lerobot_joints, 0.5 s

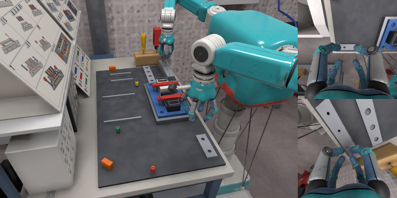R joints 86 88 -81 141 -83 77 -34, 299 -294 116, 0 0 -100, 26 -97 0, 20, tips 0 -17 123, 17 0 123, 0 17 123, -17 0 123. L joints 98 85 -82 122 -70 87 11, 370 309 200, 0 0 -100, 71 -71 0, 45, tips 0 29 123, 29 0 123, 0 -29 123, -29 0 123. Torso joints 457. Base. Camera 625 780 636, -17 -79 -60, -98 21 1
{"right_j1.pos": 85.7, "right_j2.pos": 87.8, "right_j3.pos": -81.3, "right_j4.pos": 141.4, "right_j5.pos": -82.7, "right_j6.pos": 77.2, "right_j7.pos": -34.5, "right_grip.pos": 16, "right_thumb_x.pos": 0.0, "right_thumb_y.pos": -16.6, "right_thumb_z.pos": 122.7, "right_index_x.pos": 17.0, "right_index_y.pos": 0.0, "right_index_z.pos": 123.1, "right_middle_x.pos": 0.0, "right_middle_y.pos": 17.3, "right_middle_z.pos": 123.0, "right_ring_x.pos": -17.3, "right_ring_y.pos": 0.0, "right_ring_z.pos": 123.4, "left_j1.pos": 98.2, "left_j2.pos": 85.4, "left_j3.pos": -81.6, "left_j4.pos": 122.4, "left_j5.pos": -69.8, "left_j6.pos": 86.7, "left_j7.pos": 11.3, "left_grip.pos": 35, "left_thumb_x.pos": 0.0, "left_thumb_y.pos": 28.9, "left_thumb_z.pos": 123.4, "left_index_x.pos": 29.0, "left_index_y.pos": 0.0, "left_index_z.pos": 123.1, "left_middle_x.pos": 0.0, "left_middle_y.pos": -29.0, "left_middle_z.pos": 123.1, "left_ring_x.pos": -28.8, "left_ring_y.pos": 0.0, "left_ring_z.pos": 123.2, "t1.pos": 457.4, "forward.pos": 0.0, "left.pos": 0.0, "turn_left.pos": 0.0}

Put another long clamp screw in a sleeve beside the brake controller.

{"right_j1.pos": 82.8, "right_j2.pos": 86.0, "right_j3.pos": -84.4, "right_j4.pos": 141.4, "right_j5.pos": -88.4, "right_j6.pos": 74.5, "right_j7.pos": -32.8, "right_grip.pos": 16, "right_thumb_x.pos": 0.0, "right_thumb_y.pos": -16.7, "right_thumb_z.pos": 122.7, "right_index_x.pos": 16.9, "right_index_y.pos": 0.0, "right_index_z.pos": 122.4, "right_middle_x.pos": 0.0, "right_middle_y.pos": 17.4, "right_middle_z.pos": 122.8, "right_ring_x.pos": -17.7, "right_ring_y.pos": 0.0, "right_ring_z.pos": 122.6, "left_j1.pos": 98.0, "left_j2.pos": 85.5, "left_j3.pos": -81.7, "left_j4.pos": 122.5, "left_j5.pos": -70.0, "left_j6.pos": 86.5, "left_j7.pos": 11.3, "left_grip.pos": 35, "left_thumb_x.pos": 0.0, "left_thumb_y.pos": 29.7, "left_thumb_z.pos": 123.0, "left_index_x.pos": 29.1, "left_index_y.pos": 0.0, "left_index_z.pos": 122.9, "left_middle_x.pos": 0.0, "left_middle_y.pos": -29.0, "left_middle_z.pos": 123.9, "left_ring_x.pos": -29.1, "left_ring_y.pos": 0.0, "left_ring_z.pos": 123.0, "t1.pos": 458.7, "forward.pos": 0.0, "left.pos": 0.0, "turn_left.pos": 0.0}
